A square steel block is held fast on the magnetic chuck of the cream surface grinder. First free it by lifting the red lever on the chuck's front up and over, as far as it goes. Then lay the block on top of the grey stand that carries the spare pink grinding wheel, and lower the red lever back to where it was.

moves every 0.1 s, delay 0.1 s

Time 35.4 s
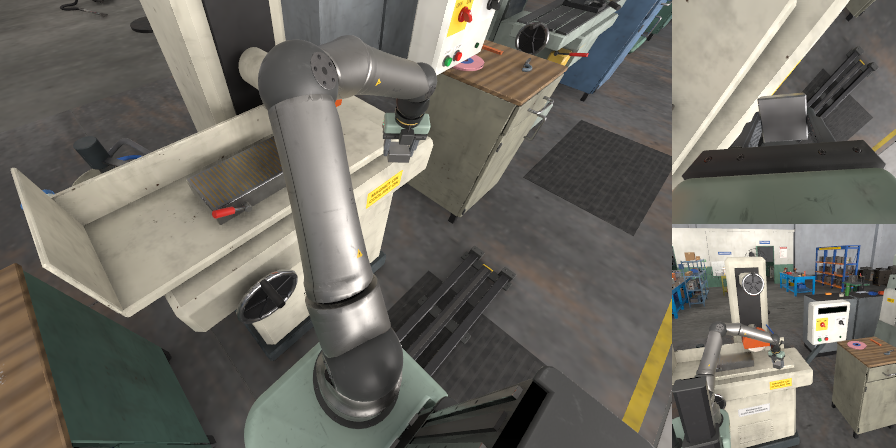C553 R544639412501598520600500496060e487551337

B500497500
B500492500
B500485500
B500479500
B500474501
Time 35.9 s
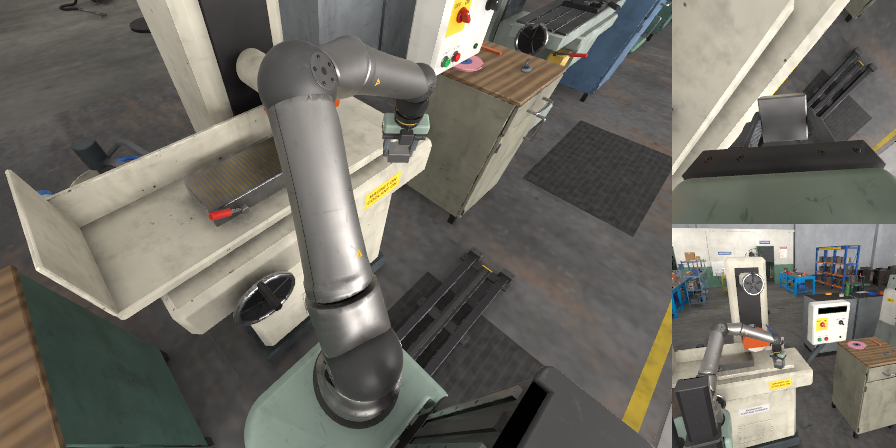C553 R544639413501598521600500496060e487551337

B500468501
B500463501
B500458500
B500453500
B500448501
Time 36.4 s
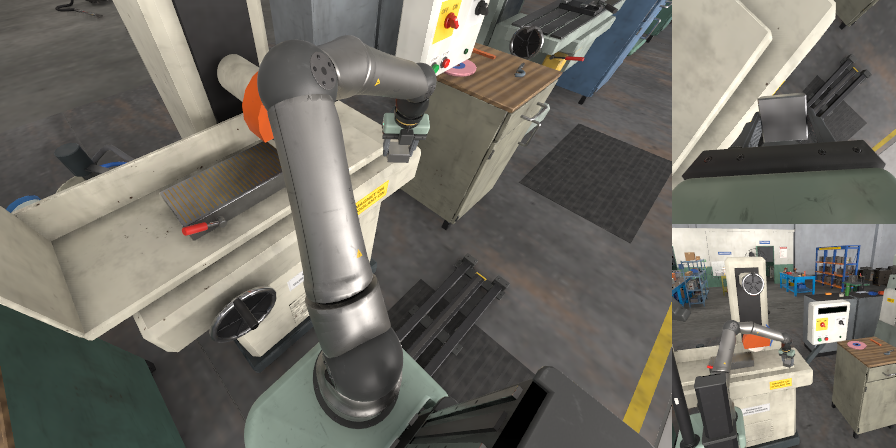C553 R544639413501598520600500496060e487551337

B500445501
B500441501
B500438501
B500435501
B500432501
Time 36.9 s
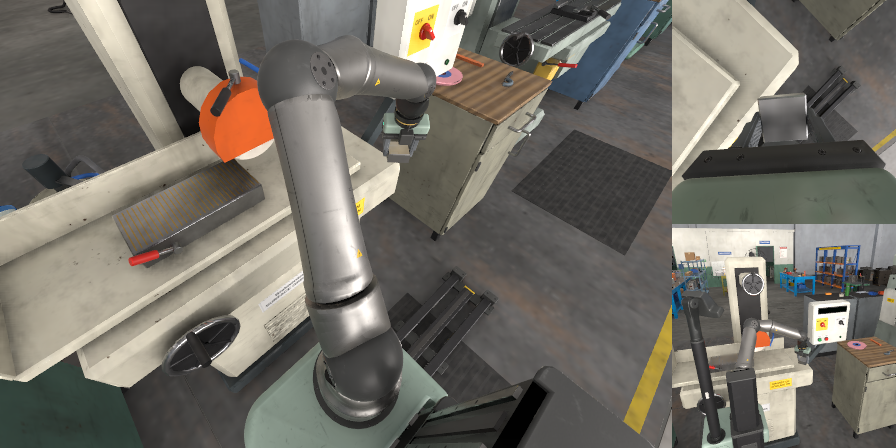C553 R544639412501598520600500496060e487551337

B499430501
B499429501
B500428501
B500428502
B499427502
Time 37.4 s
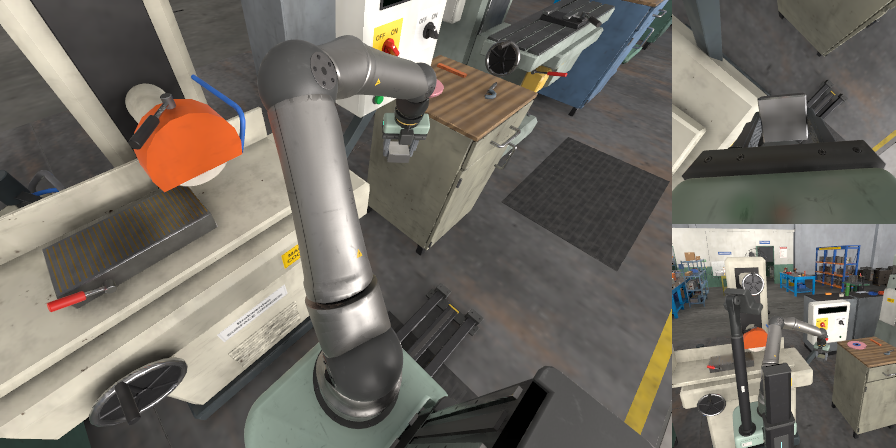C553 R544639412501598520600500496060e487551337

B499427501
B500429501
B499430501
B499432501
R501497499 B499435501
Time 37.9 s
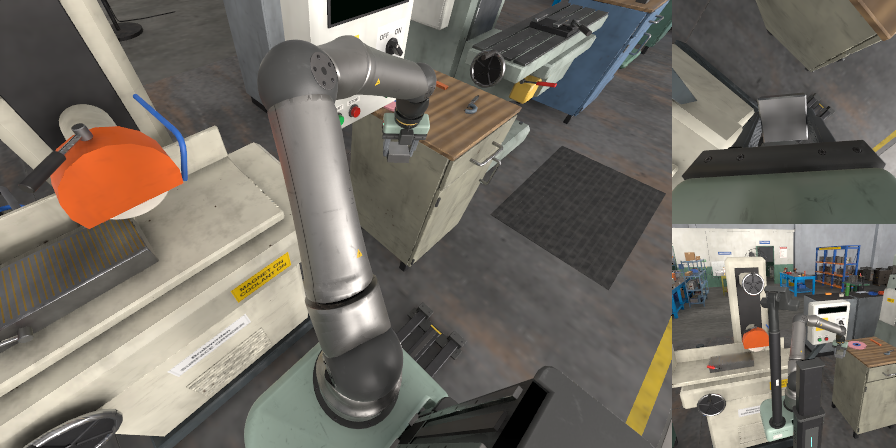C553 R544640412501598520600500496060e487551337

B499438501
B500441501
B499444501
B498449501
B499453501
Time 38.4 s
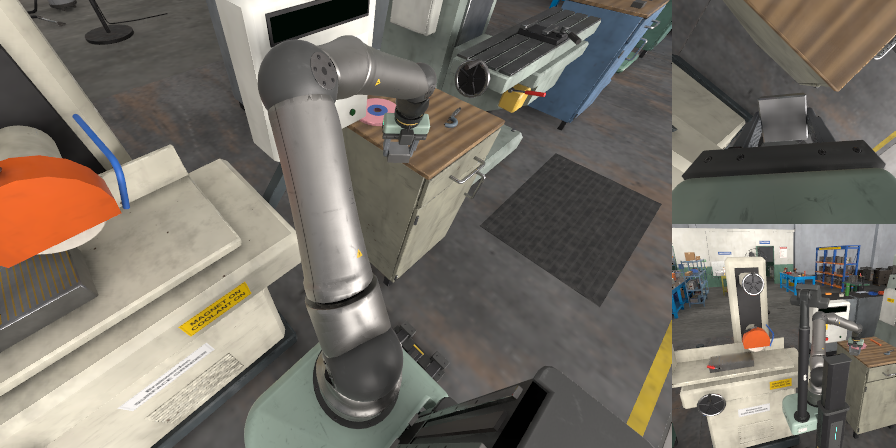C553 R544640412501598520600500496060e487551337

B500457500
B500462500
B499468501
B499474501
B500480500
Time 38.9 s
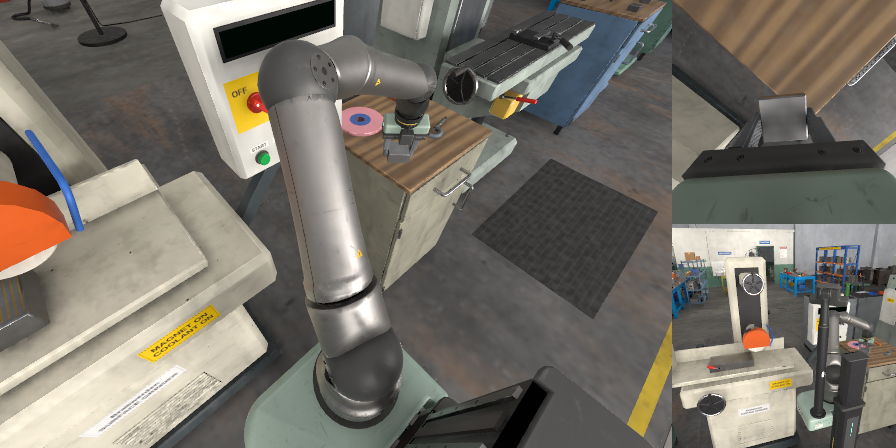C553 R544640412501598520600500496060e487551337

B500485500
B500491500
hold
hold
hold
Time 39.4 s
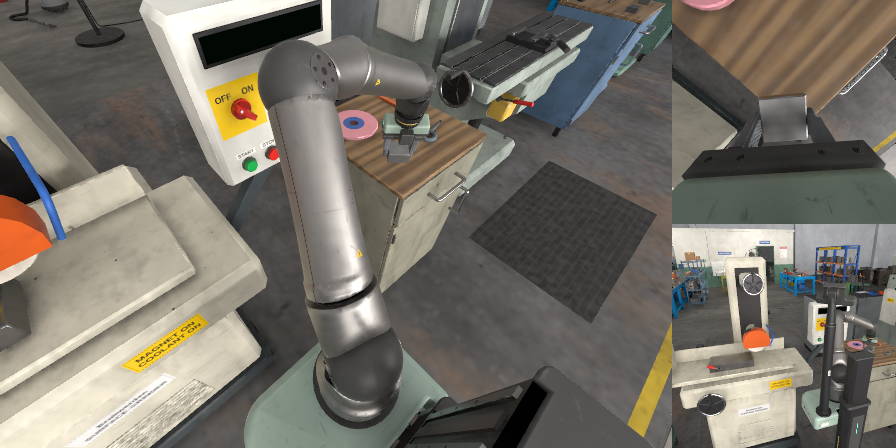C553 R544640412501598520600500496060e487551337

hold
R501498501
R506503508
R511510516500501500500
R515518521
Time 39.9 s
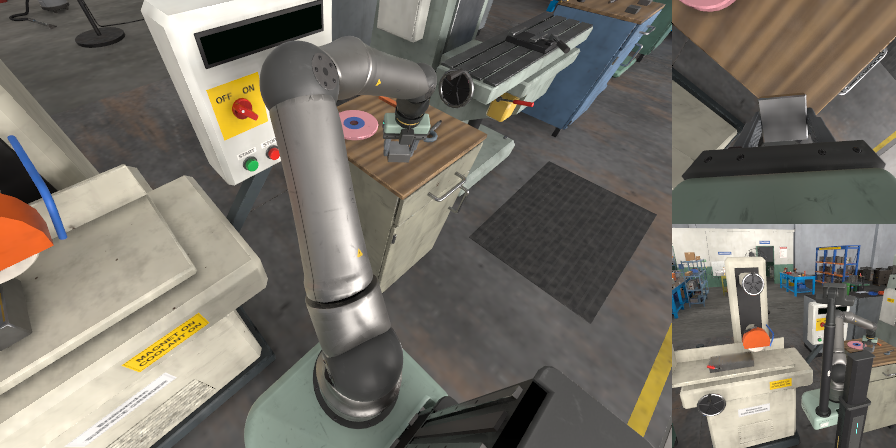C553 R545640414501598521600500496060e488552339

R516523523501501500500
R515526521
R512527516501501500500
R508525510e506520515
R504521505
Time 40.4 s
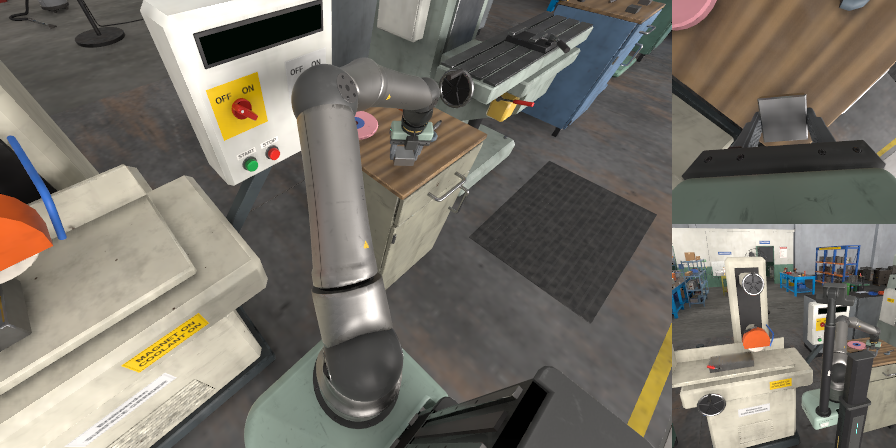C553 R553654425501598520600500494060e496564350

R501514502
R501507500
R500502499
R500500499
hold
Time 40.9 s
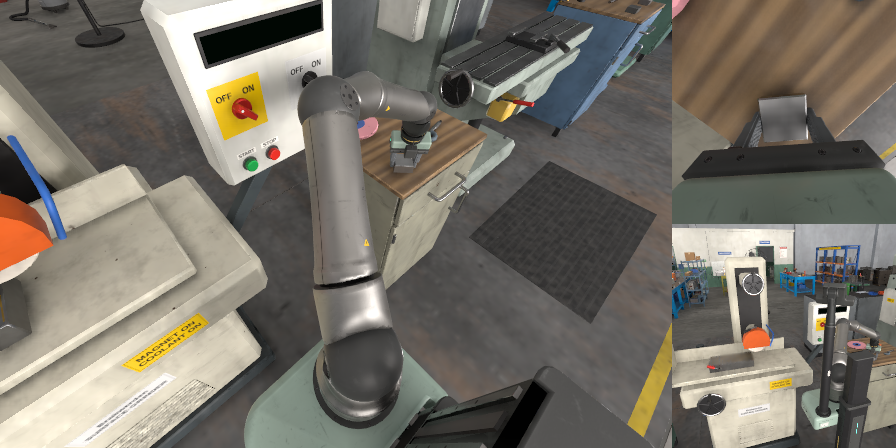C553 R554662427502598521600500494060e496569354

hold
R500497500
hold
hold
hold
R500500500500500500524
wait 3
R499495498
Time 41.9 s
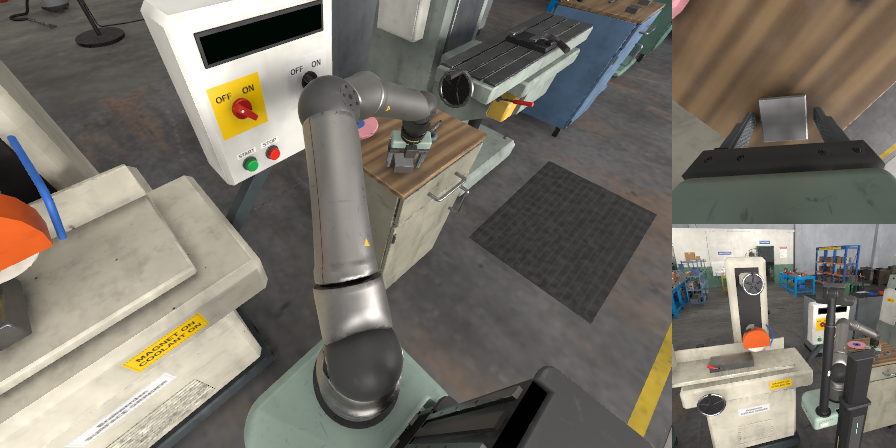C553 R554662427501598521600500493084e496569354

R497482493
R493470486501499498500
R485464479502497496500
R477464472502496495500e472467466
R472470467502495493500
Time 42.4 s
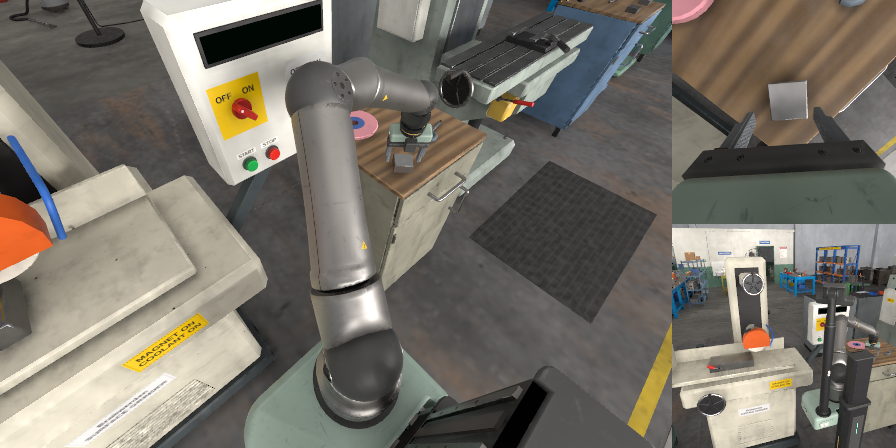C553 R551651421504597523600497496084e492560346

R468477466502494492500
R465483464503494492500
R463488464503494491468e471475449
R462491463503493490500e470481448
R461494464503493491500e472486448
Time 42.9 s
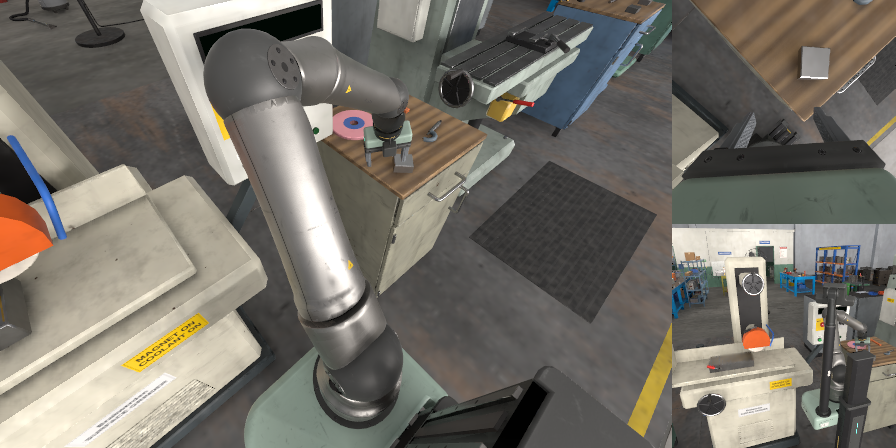C553 R533638402515594529598483506084e475543321

R461495464503493491500
R461495465503493490500
R461495465503494490500
R461495465504494491500e464510443
R460496465504493491500
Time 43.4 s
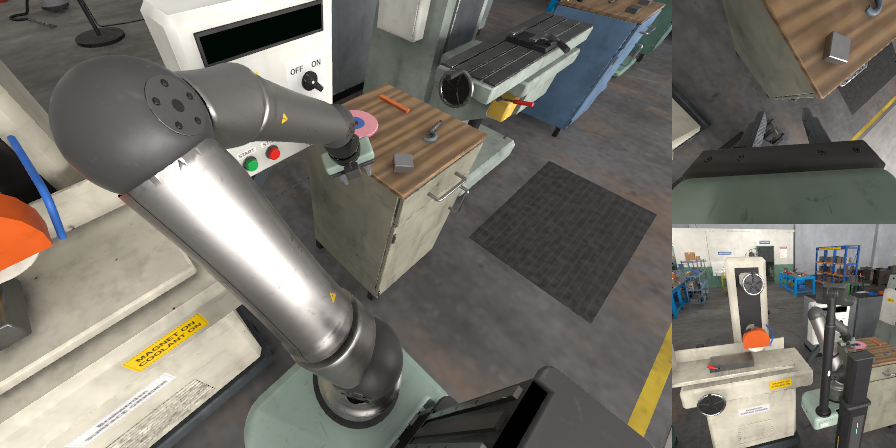C553 R511635383527589538592465516052e460538291

R460497465503493490500
R460497466503493490500
R459498467504493491500
R459498467504494491500
R458499467503494491500e481548435
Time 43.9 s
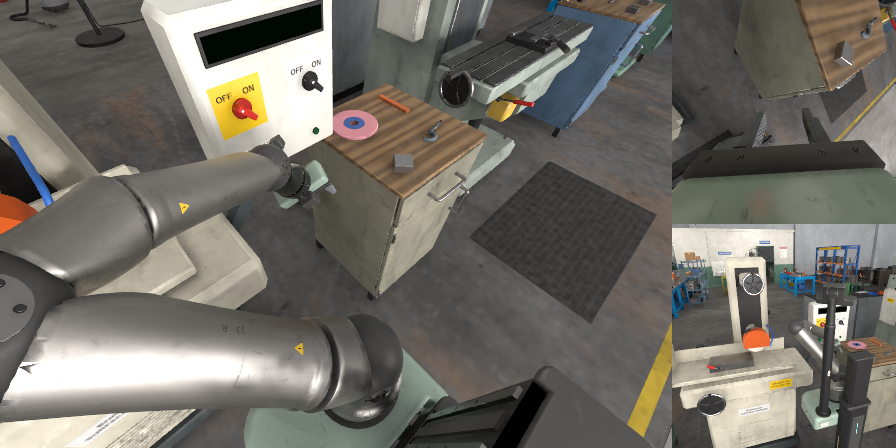C553 R489633364536580549582448525052e442551257

R458500468503493491500e488550438
R457501470503493491500e496549443
R455502471503493491500
R455502472503494491500
R454503473503494491500
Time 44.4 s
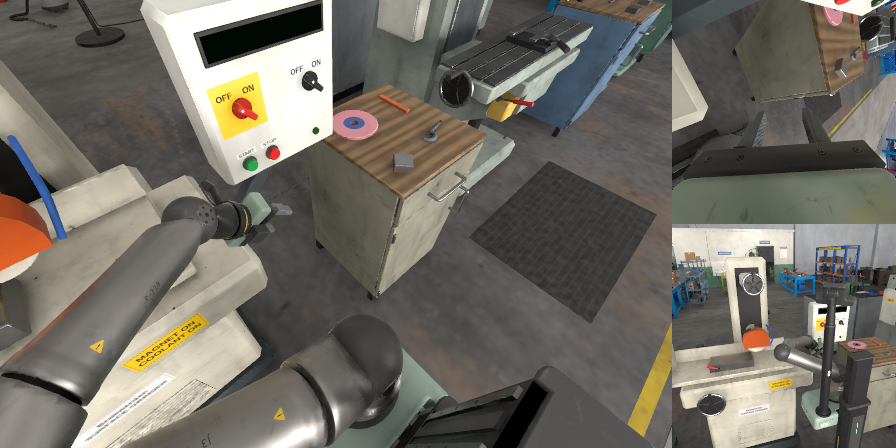C553 R465633347542569559568433530052e437578223

R453504475504493491500
R453504475504493491500e509538474
R453504476503493491500e507534481
R452504477503493491500e505530487
R455504479503494492500e504524490
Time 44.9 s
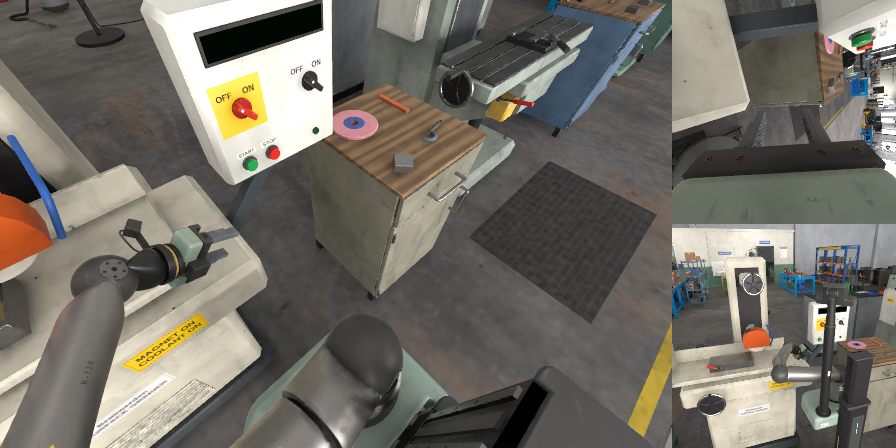C553 R439635333545557569551420532052e441600207

R462504482502495493500e501517496
R473503488501496495500e500512498
R487502494501498498500e500507499
R497501499
hold
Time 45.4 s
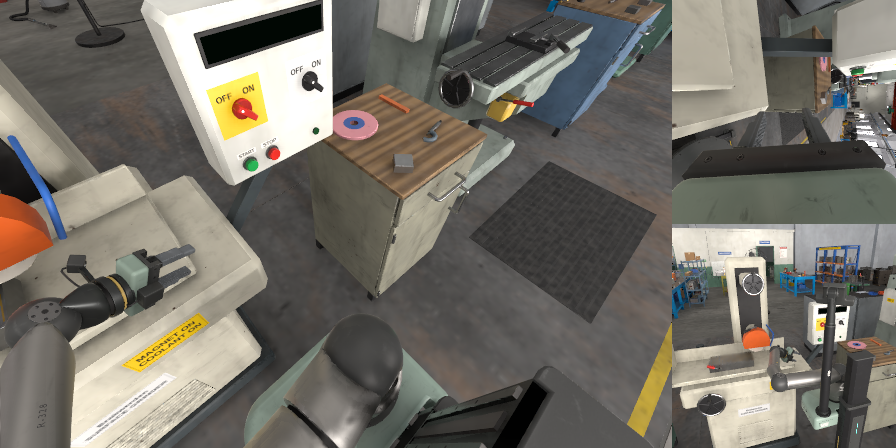C553 R422637325545549575539414533052e442609204

hold
B500501500
B500505500
B500511500
B500518500
B500524500
